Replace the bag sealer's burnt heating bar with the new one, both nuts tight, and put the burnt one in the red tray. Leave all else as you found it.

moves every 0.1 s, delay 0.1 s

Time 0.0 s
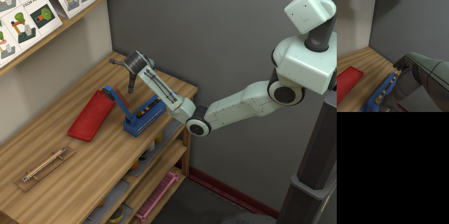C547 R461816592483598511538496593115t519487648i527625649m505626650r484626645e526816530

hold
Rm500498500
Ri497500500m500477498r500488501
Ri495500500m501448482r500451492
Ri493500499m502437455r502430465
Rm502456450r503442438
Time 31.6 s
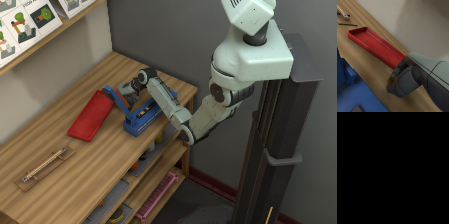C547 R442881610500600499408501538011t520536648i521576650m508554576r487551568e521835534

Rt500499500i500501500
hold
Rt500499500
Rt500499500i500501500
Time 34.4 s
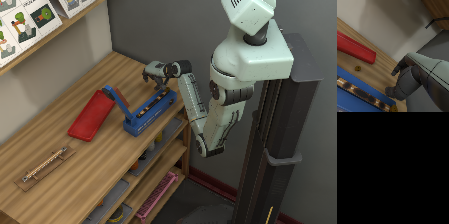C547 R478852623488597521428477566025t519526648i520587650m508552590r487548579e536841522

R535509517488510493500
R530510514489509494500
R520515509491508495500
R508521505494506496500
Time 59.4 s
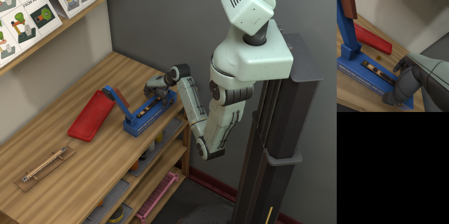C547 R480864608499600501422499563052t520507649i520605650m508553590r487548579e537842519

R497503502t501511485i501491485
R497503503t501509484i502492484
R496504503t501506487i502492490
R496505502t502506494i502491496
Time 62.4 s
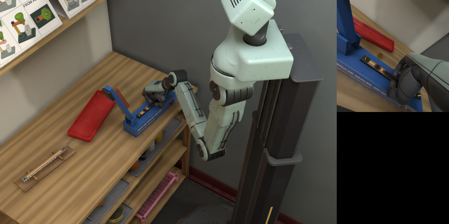C547 R478874610499600501422498563005t523539627i524574629m508552585r487549574e537842518

Rt501509497m500500496r500501497
Ri501491497m500500496r500501497
R500499499
R500497499m500501497r500501497
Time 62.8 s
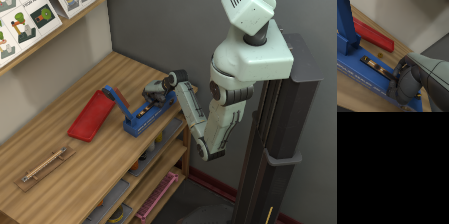C547 R478873610499600501422498563004t523539627i525574629m508552579r487550571e537842518

R500495500
R500494500t501510496i502490496m500501498r500501498
R500493500
R500492500
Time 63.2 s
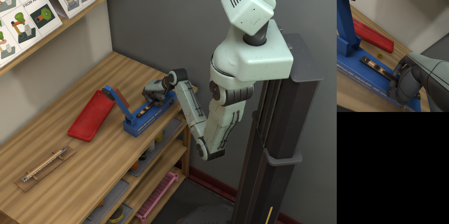C547 R478872610499600501422499563005t523539628i525573630m508553576r487551568e537842518

R500490500
R500490500
R500490500
R500490500
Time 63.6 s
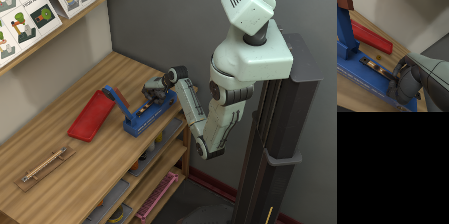C547 R478868610499600501422498563005t523539628i525573630m508553576r487551568e536842520

hold
R500498500
hold
hold
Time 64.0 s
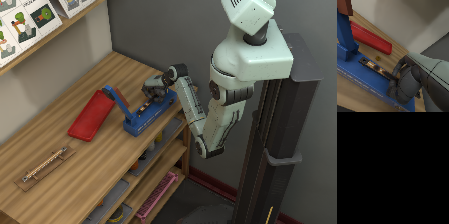C547 R478865610499600501422499563005t522539628i525573630m508553576r487551568e536841520

R493494505500499500500
R485490510501498501500
R475492517503496504500
R467497523505494507500t502509497m500501499r500501500
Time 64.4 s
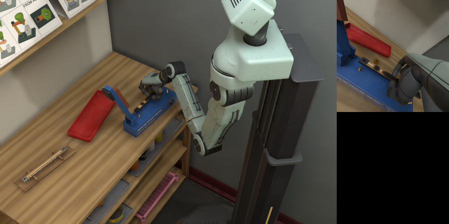C547 R473863613497600502421497561005t522539628i525573630m508553576r487551568e534840524

R463499526507494510500
R461500528508494513500
R461500528508493514500i500491495
R460500528508493512500
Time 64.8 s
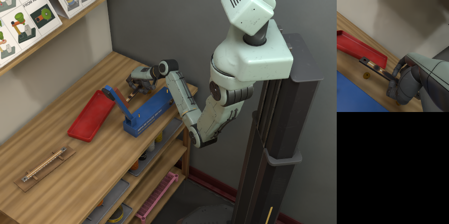C547 R456863625482598511417479552005t523539629i525573630m508554575r487552568e530838532

R458500525506493509500
R455500519503493506500
R453500506500492501500
R453500491498491495500
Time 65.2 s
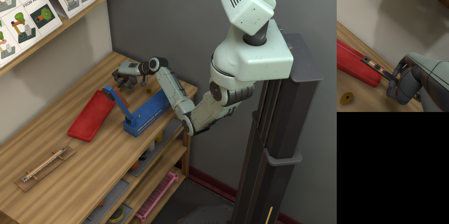C547 R437863635471595513415468541005t523539629i524573630m508554575r487552568e523832543

R456500476497492490500
R460500466496493487500
R464501462496493487500
R466502461496493487500
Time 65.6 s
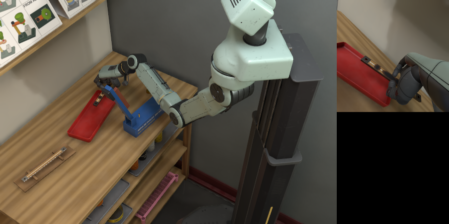C547 R418864624485599505406484531005t523539629i524573630m508554575r487552568e510825548

R470507464497494490500
R474512469498495494500
R484520480499496497500
R494524492
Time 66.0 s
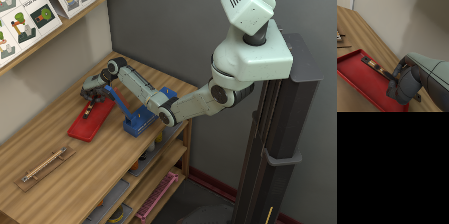C547 R406868609498600500403498523005t523539629i524573630m508554575r487552568e499821547

R499522498
R500516500
R500508500
hold
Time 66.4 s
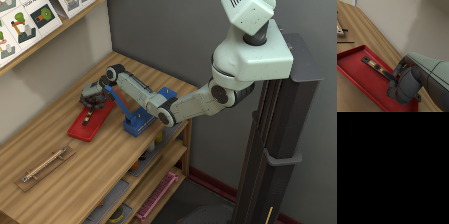C547 R405877608499600500403499522005t523539629i524573630m508554575r487552568e498820546

R501500500
R501500500
hold
hold
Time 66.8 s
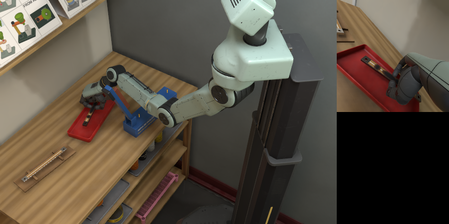C547 R406877608498600500403498522005t523539629i524573630m508554575r487552568e498821546

R500506499
R500514499
R500518499
R500516500
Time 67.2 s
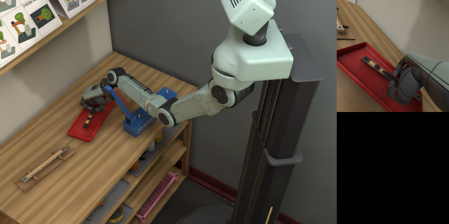C547 R406882608498600500403499522005t523539629i524573630m508554575r487552568e498821546

R500513500
R500510500t500507497i501493497
Rt500502499i500498499
Rt500499500i500501500
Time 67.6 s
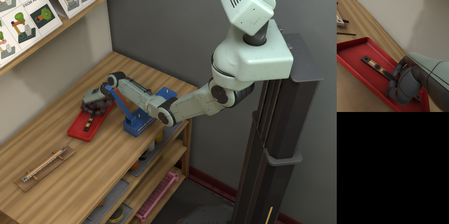C547 R405887608498600500403498522006t523539629i524573630m508554575r487552568e498820546

R501500500
Rt500499500i500501500
Rt500499500i500501500
Rt500497500i499503500
